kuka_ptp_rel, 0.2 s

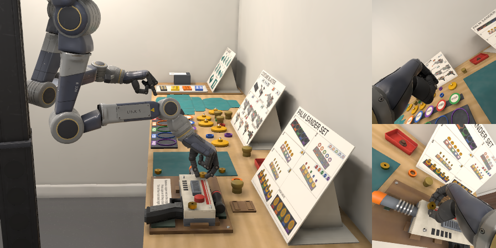R joints 27 -5 -29 95 -19 -58 29, 443 -220 62, -2 0 -100, 92 -38 -2, 16, tips 14 31 124, 24 63 125, 6 60 124, -10 42 56, -22 42 51. L joints 26 -20 16 112 78 -58 -78, 410 274 220, 62 -16 -76, -74 20 -65, 0, tips 21 -44 80, 17 -48 125, 6 -44 74, -10 -40 66, -22 -39 59. Torso joints 796. Base. Camera -35 -1524 614, 30 92 -27, 95 -30 1

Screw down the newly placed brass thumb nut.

R: PTP_REL {A1 -3.38, A2 4.57, A3 -5.17, A4 -3.69, A5 -9.44, A6 -11.65, A7 26.21}
R: GRIP(1.4)
R: SET_thumb({thumb_x 0.3, thumb_y 2.1, thumb_z -0.5})
R: SET_middle({middle_x -0.5, middle_y -1.6, middle_z -0.5})
